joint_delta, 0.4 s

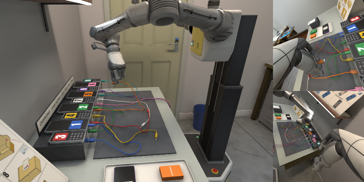R joints 81 68 -27 102 -72 93 -160, 478 -169 519, -13 12 -98, 72 69 -1, 12, tips 16 31 122, 18 71 124, 7 47 80, -11 44 71. L joints 92 57 -101 81 -91 103 -24, 610 335 174, 4 3 -100, 44 -90 -1, 0, tips 18 -39 122, 19 -61 123, 7 -48 68, -11 -46 60. Torso joints 770. Base. Camera 516 1117 487, -1 -91 -41, -100 1 0

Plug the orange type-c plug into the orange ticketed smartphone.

R500500500500500500500499t500499500i500500500m500500500r500500500 L471403498448425421418500t503476489i505522486m500500500r500500500 B500500500
